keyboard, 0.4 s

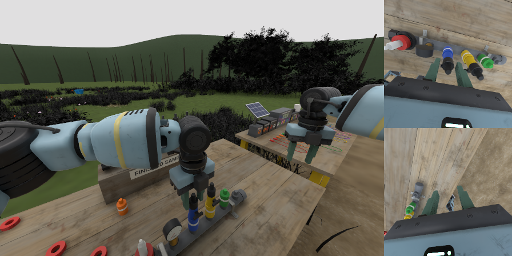R 381 270 385, 1 100 0, 95 -1 -32, 45. L 3 328 265, 1 100 0, 82 -1 57, 38. Base. Camera 500, 0 37 93, 100 0 0

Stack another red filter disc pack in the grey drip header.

L> r7
